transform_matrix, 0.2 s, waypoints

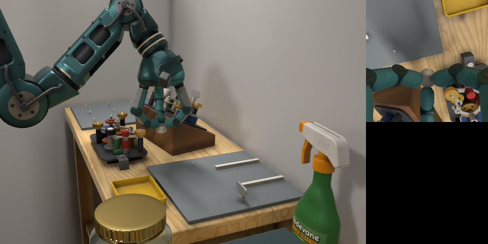R 421 102 95, 1 0 -100, -92 39 -1, 14, tips 0 -15 136, 14 8 137, -12 7 136. Base. Camera 457 -701 379, 1 95 -32, 100 -1 1
matrix: -0.387 -0.922 0.010 0.421 -0.922 0.387 -0.003 0.102 -0.001 -0.010 -1.000 0.095; gripper: 0.014; thumb: 0.000 -0.015 0.136; index: 0.014 0.008 0.137; middle: -0.012 0.007 0.136
base: 0.000 0.000 0.000

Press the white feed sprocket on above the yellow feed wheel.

matrix: -0.313 -0.950 0.000 0.383 -0.950 0.313 -0.003 0.139 0.002 -0.001 -1.000 0.103; gripper: 0.000; thumb: 0.000 -0.009 0.133; index: 0.006 0.003 0.131; middle: -0.005 0.003 0.131
